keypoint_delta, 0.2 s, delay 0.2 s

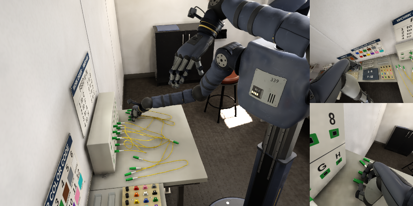R -192 881 1222, -43 90 -9, -19 0 98, 6, tips 18 32 106, 18 63 108, 7 43 74, -10 40 66, -21 39 60. L 87 316 657, 0 100 0, 84 0 54, 96, tips 15 12 123, 21 -106 124, 4 -106 125, -13 -107 122, -28 -104 102. Base. Camera 1787, -2 53 85, 100 5 0

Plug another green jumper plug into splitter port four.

R501505494t500499499m500501499r500500499l500500500 L501500500 B500500500
